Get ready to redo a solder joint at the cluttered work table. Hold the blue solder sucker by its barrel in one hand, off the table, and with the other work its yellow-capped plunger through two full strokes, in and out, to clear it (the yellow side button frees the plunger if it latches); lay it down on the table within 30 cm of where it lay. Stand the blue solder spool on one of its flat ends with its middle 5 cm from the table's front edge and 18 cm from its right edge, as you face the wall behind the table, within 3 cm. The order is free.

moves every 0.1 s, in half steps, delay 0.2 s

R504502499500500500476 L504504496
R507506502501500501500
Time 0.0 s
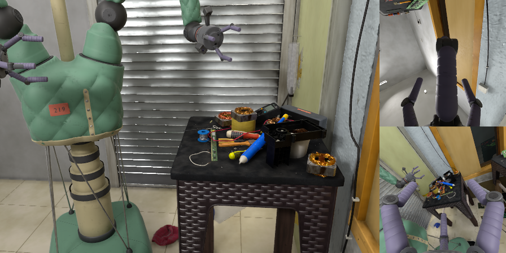C522 R408537454599507514514500401102e326462482 L529540529546507411584528546102e488453585

R515514508503500503500
R531526523504502507500
R549540540506504510500
R568552558510504515500
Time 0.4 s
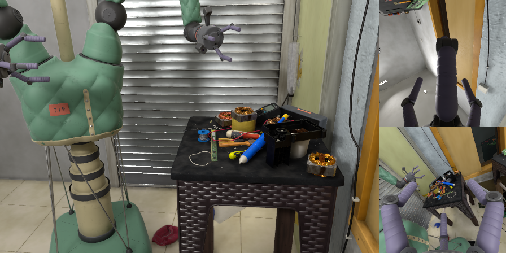C522 R409538455599507514514500401099e326461482 L529540529546507411584528545102e489453585

R581564570513504518500
R586570576513504521500
R589572579513506521500
R588572580513506521500
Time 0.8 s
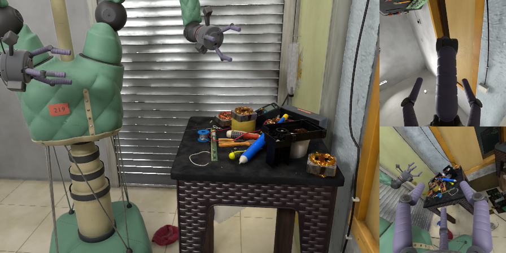C522 R420546465598514513512507401078e332462482 L529540529546507411584528546102e489453585

R588572580513506521500
R588574580513506521500
R589574579513506521500
R589574579514506519500
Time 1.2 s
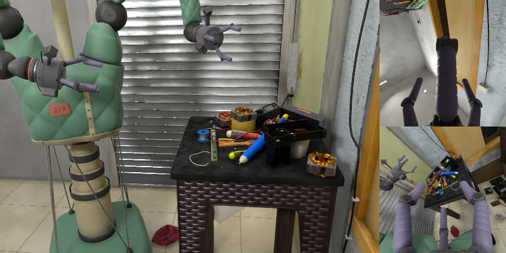C522 R434557478596524511507515401078e344465481 L529540529546507411584528546102e488453585

R589572579514506519500
R588572580516506521500
R589572579513506521500
R589572579513504521500
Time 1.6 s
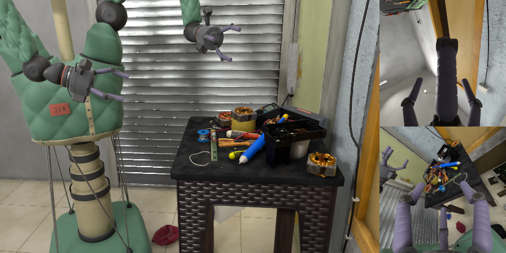C522 R449568492594534510502524403078e360469483 L529540529546507411584528546102e488453585

R589572579513504521500
R589572579513506521500
R589570579514506519500
R589570579514506519500
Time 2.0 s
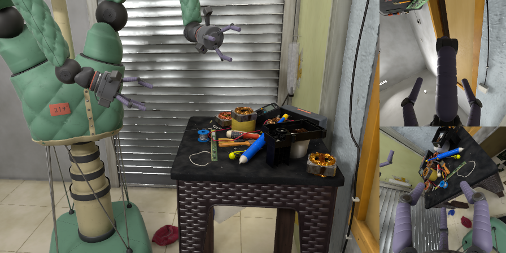C522 R463580505589544511497531405078e379474489 L529540529546507411584528546102e488453585

R591570577514506519500
R594570572513506518500
R593570565510504515500
R592568552508504512500
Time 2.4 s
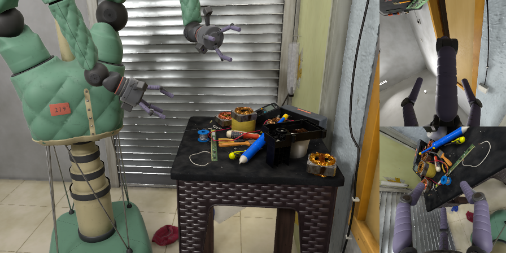C522 R477591519584553512490538408078e396479500 L529540529546507411584528546102e488453585

R590566538
R581554522
R563542511
R542526505
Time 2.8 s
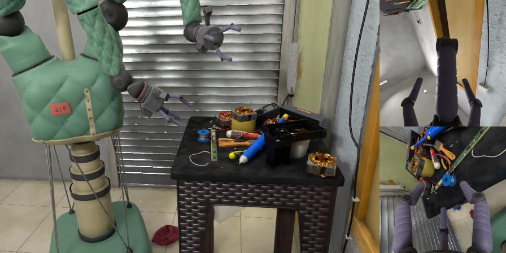C522 R491602527581558512485540410078e410488510 L529540529546507411584528546102e488453585

hold
hold
hold
R507504499
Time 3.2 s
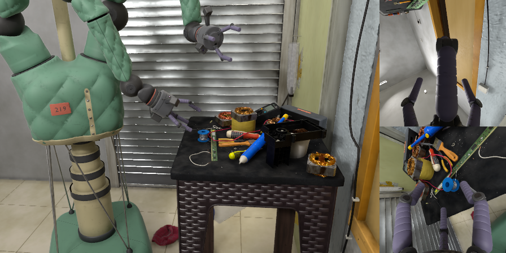C522 R497606529581557512485540410078e415494513 L529540529545507411584528545102e488453585

R514510501
R524516503
R541528504503500500500
R555538507
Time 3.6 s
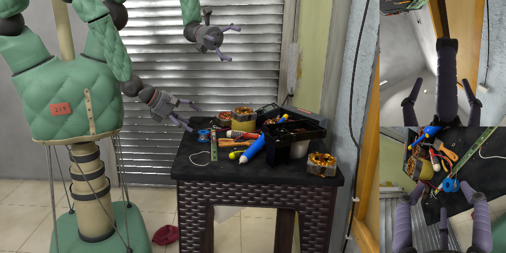C522 R498606529581557512485540410078e415495513 L529540529545507411584528545102e488453585

R562544509
R557542510
R546534507
R535526503
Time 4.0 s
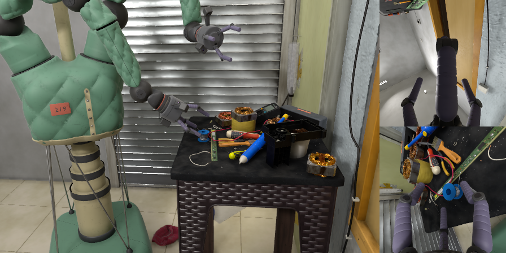C522 R506612530581557513485541410078e419501515 L529540529546507411584528546102e488453585

R523516501
hold
hold
hold
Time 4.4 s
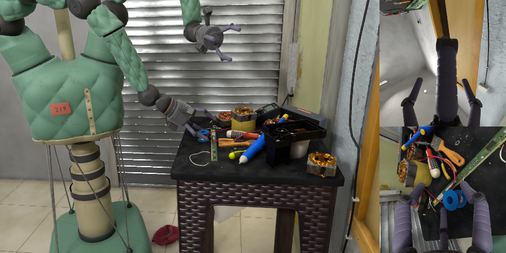C522 R511615531581557513485541410078e422507517 L529540529546507411584528545102e488453585

R506504500500500500467
hold
hold
hold
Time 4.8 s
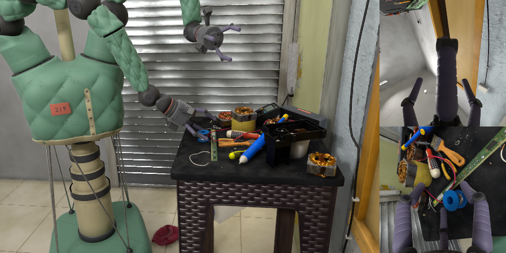C522 R511615531581557513485541410078e422507518 L529540529545507411584528545102e488453585

hold
hold
hold
hold
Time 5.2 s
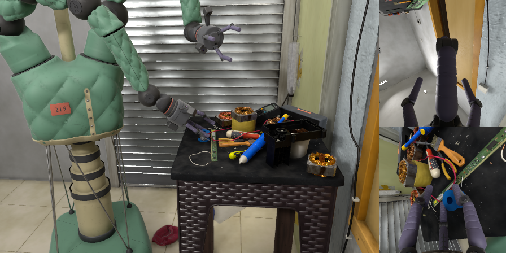C522 R511615531581557512485541410046e423507518 L529540529545507411584528545102e488453585

hold
hold
R506504497501498501495
hold
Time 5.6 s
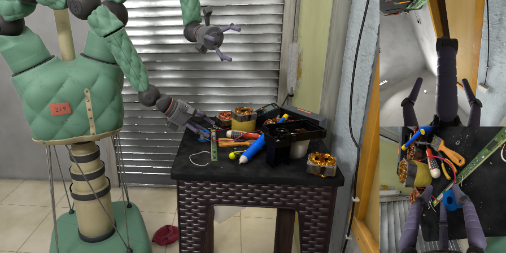C522 R511615531581557512485541410046e423507518 L529540529545507411584528545102e488453585

R504504499501500501495
R504504499
R504504499500500500500
hold
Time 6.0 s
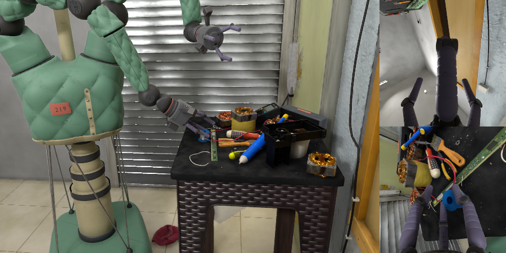C522 R511615531581558513485541410046e423507517 L529540529545507411584528545102e488453585

hold
hold
R504494499
R503482497
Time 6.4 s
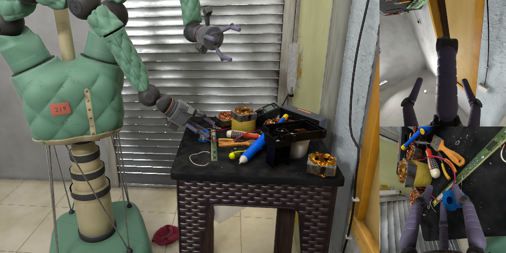C522 R511615531581558513485541410045e423507518 L529540529545507411584528545102e488453585

R498464486
R487458471
R473466446
R460484428
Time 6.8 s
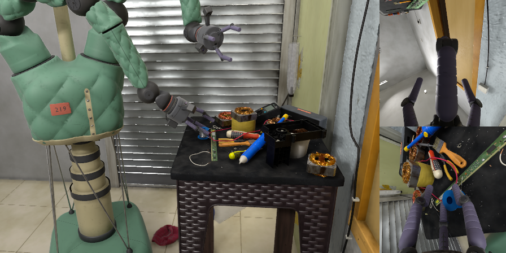C522 R510611530581557513485541410045e422504517 L529540529545507411584528545102e488453585

R456504418
R460518423
R475534445
R487544471
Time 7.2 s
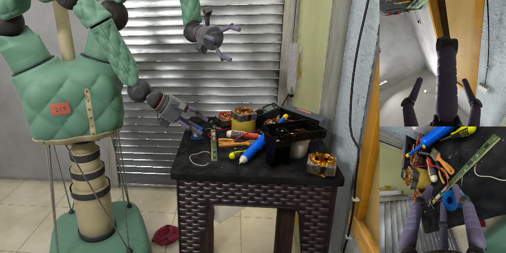C522 R503608519581558513485541410045e417499509 L529540529545507411585528545102e488453585

R499544490
R503534497
R506522497
hold
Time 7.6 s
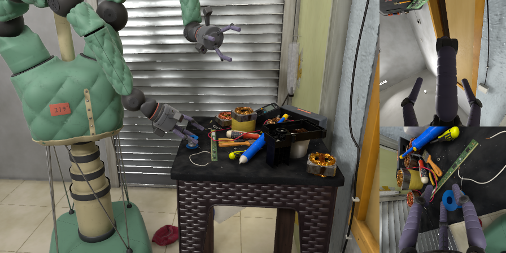C522 R500614514581557513485541410045e414504503 L529540529546507411584528545102e488453585

hold
hold
hold
R504506499
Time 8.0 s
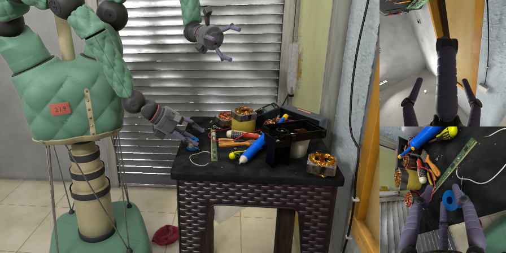C522 R500615514581557513485541410045e415506503 L529540529545507411584528545102e488453585

R504506499501500501531
hold
hold
hold
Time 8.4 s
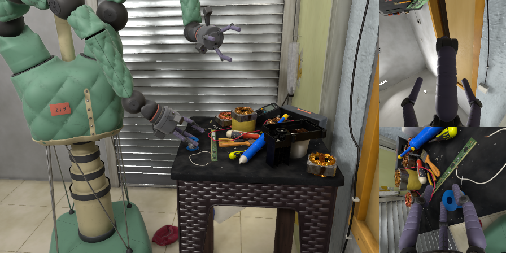C522 R500615514581557513485541410045e415506503 L529540529545507411584528545102e488453585

hold
hold
hold
hold
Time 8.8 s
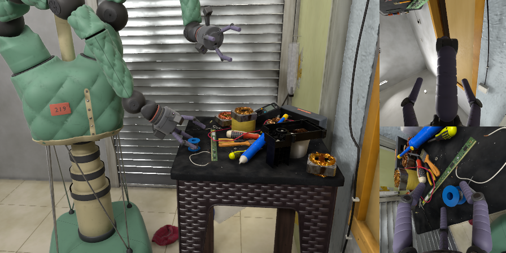C522 R500615514581558513485541410076e415506503 L529540529545507411584528545102e488453585

hold
hold
R504504499
hold
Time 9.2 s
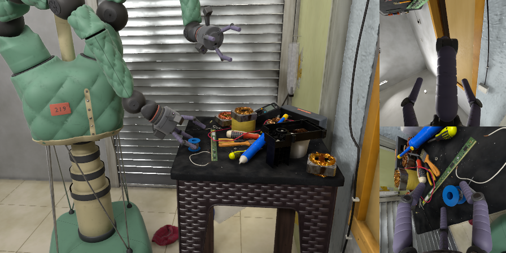C522 R500615514581558513485541410076e415506503 L529540529545507411584528545102e488453585

R507508499
R509508498
hold
hold
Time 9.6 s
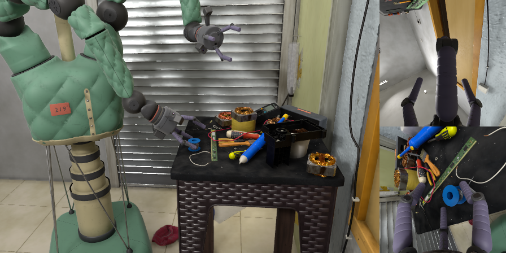C522 R501616514581558513485541410076e415506503 L529540529546507411584528545102e488453585

hold
R499494496 L503508497508506503460
R492478494 L500512494518516505460
R479454492 L496520490535536506460
